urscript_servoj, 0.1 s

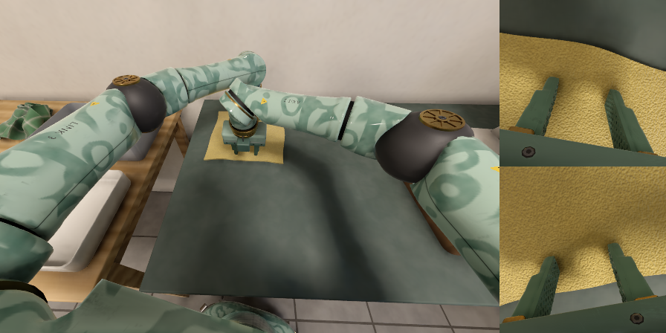R joints 101 -11 -98 64 -130 90 -139, 563 125 837, 26 5 -96, 18 -98 0, 51. L joints 98 12 -91 46 98 -84 72, 736 153 838, 33 6 -94, 17 -98 0, 48. Torso joints 217. Base. Head 14 52. Camera 193 19 1243, 60 15 -78, 25 -97 0
servoj([1.7661, -0.1946, -1.7113, 1.1093, -2.2679, 1.5747, -2.4285]) # right
rq_move(137) # right
servoj([1.7124, 0.2104, -1.5923, 0.8053, 1.7054, -1.4684, 1.2500]) # left
rq_move(143) # left
set_torso([0.217])
set_base([0.000, 0.000, 0.0000])
set_head([0.2501, 0.9014])

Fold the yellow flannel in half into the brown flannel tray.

servoj([1.7620, -0.1961, -1.7129, 1.1047, -2.2688, 1.5711, -2.4292]) # right
rq_move(154) # right
servoj([1.7090, 0.2109, -1.5927, 0.8023, 1.7028, -1.4635, 1.2457]) # left
rq_move(152) # left
